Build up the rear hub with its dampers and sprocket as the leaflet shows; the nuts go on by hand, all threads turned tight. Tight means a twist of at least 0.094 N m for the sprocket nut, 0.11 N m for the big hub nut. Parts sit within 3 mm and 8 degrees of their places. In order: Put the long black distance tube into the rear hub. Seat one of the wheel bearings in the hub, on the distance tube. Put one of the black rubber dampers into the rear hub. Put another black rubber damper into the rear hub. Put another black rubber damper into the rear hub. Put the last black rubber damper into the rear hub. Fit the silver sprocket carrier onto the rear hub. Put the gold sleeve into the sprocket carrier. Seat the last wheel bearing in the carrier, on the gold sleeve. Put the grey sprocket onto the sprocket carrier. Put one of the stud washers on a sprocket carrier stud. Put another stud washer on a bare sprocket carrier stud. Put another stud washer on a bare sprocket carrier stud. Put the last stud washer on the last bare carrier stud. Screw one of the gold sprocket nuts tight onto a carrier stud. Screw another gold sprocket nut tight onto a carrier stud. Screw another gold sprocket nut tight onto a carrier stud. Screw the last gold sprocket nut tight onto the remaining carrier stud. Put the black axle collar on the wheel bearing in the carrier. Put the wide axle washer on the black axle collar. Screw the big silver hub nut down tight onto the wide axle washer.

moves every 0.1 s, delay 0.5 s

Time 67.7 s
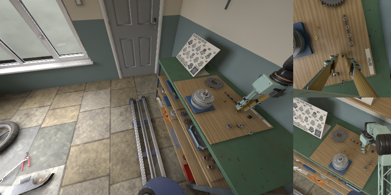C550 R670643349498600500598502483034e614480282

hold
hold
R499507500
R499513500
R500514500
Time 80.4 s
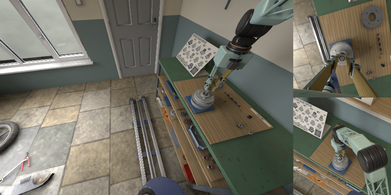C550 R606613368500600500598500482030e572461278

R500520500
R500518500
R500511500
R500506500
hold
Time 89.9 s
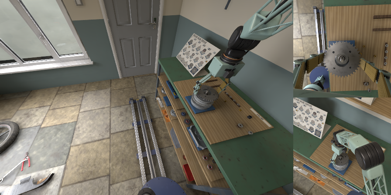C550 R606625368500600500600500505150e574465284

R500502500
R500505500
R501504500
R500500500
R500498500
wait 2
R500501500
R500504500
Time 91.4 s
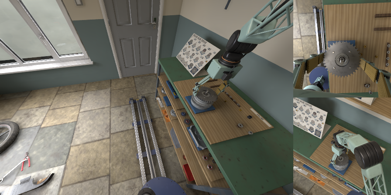C550 R606629369500600500600500505150e575466285

hold
R500501500500500500515
hold
hold
hold
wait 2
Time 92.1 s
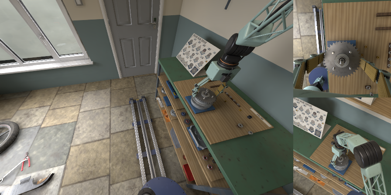C550 R606632369500600500600500505150e576468287

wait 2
R500490499
R500478499
R500461500
R500450501
R502441500
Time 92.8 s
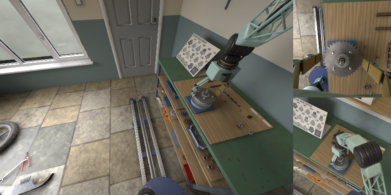C550 R606632369500600500600500505165e576468287

R508443501499500500460
R527471506499498500460
R545506511499497500460
R556531514499496501460
R555536513499496500460
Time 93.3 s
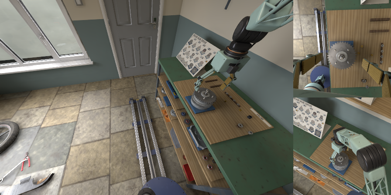C550 R606614369500600501600500505165e573462280

R556537512500497499460
R555538512501497499460
R555537512501496498460
R555538512501496498460
R555538512501496498460
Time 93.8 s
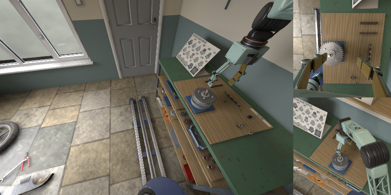C550 R625610373499600500599501510125e580464280

R555538512502496498461
R551536512502497498500
R545532510502497497500
R531525507
R517519503
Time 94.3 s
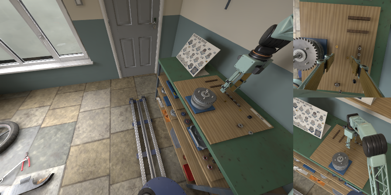C550 R654629379498600498599502517062e600481294

R507510501
R503504501
hold
R500500500
hold
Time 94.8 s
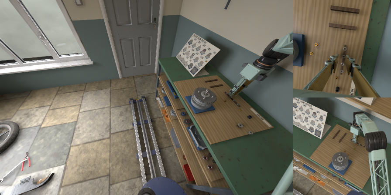C550 R675644384498600499598502522030e617500302

hold
hold
R500506500
R500512500
R500514500
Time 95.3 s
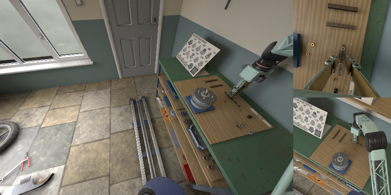C550 R677647384500600500598500522030e618500303

R499510500500499500500
hold
R500502500500500500500
hold
R500501500500500500484
hold
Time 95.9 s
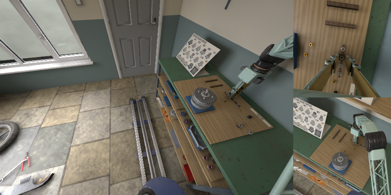C550 R677651384500600500598500522030e619502304

R500500500
hold
hold
hold
R498492500500501500500
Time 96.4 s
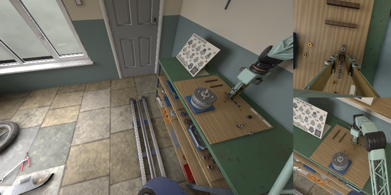C550 R677652385500600500597500523024e619503304

R493483500500503500500
R480477498500507500500
R467478497500511500500
R456476496499515500500
R449473495499517501500
R446471494499518501500
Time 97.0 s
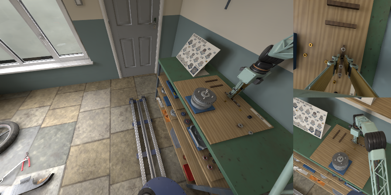C550 R676650384500600500598500521017e618502304

R446471495499519502500
R446471495498519502500
R446472495498519503500
R445471495498519502500
R447473495499518502500
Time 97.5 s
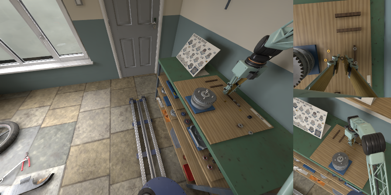C550 R655637382502600501600498496017e605488299

R453481496499516502500
R463490496499513502500
R477504499499508503500
R490513499
R499513501499501502500
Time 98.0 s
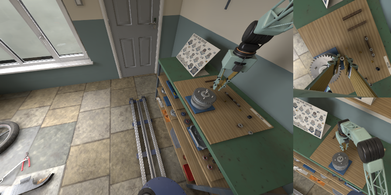C550 R626622380502600501592498461017e586473290

hold
hold
hold
hold
hold
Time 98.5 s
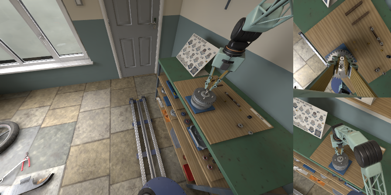C550 R612622378501600500585499447017e577468288

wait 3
R500503499
R500506499
R500508500
R500507500
R500506500
R500506500
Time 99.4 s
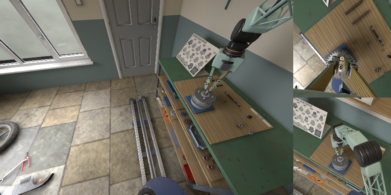C550 R612622378500600500585500447017e578469289

hold
hold
hold
hold
R500501500500500500511
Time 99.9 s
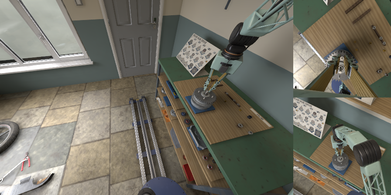C550 R612625378500600500585500447017e578470290

hold
hold
hold
hold
hold
R501490500
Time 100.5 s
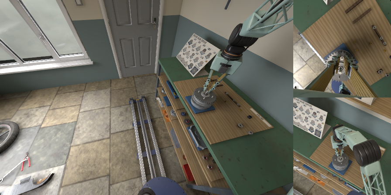C550 R612626378500600500585500447017e578471290

R505482501500498500500
R517479504500493500500
R532486509500489500500
R546499512500484500500
R556510514500480500500
R560516516500479500500
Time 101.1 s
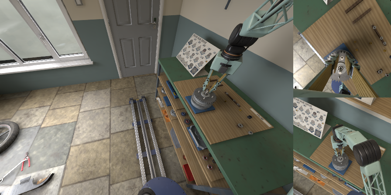C550 R612625378500600500585500447028e578470290

R560515516500478500500
R561515516501478499500
R561517515502479498500
R559521514502480498500
R554527514502481498500
